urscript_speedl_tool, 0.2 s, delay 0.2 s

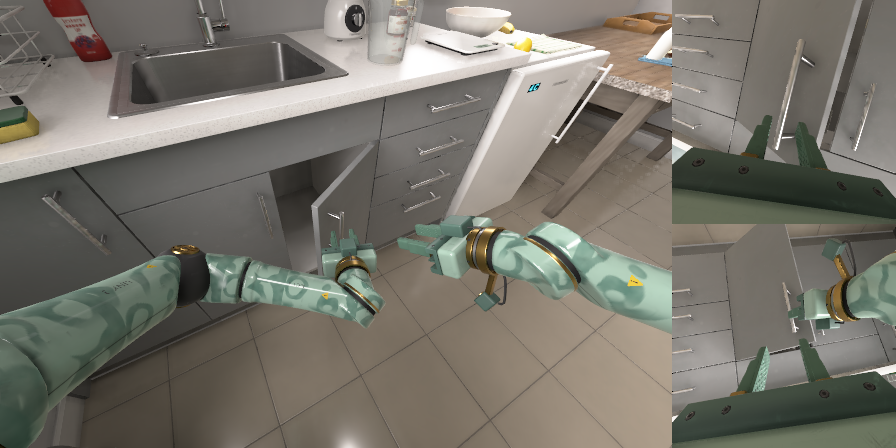R 147 372 306, -53 56 64, -77 -1 -64, 42. L 17 477 397, -11 29 95, -99 2 -12, 34. Camera 1132, 0 74 67, 100 0 0

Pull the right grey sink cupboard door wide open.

speedl(in_tool([-0.005, 0.024, 0.178, 0.00, 0.00, 0.00]), a=5) # right
rq_move(158) # right
speedl(in_tool([-0.013, 0.166, -0.103, -0.01, -0.01, -0.01]), a=5) # left
rq_move(177) # left
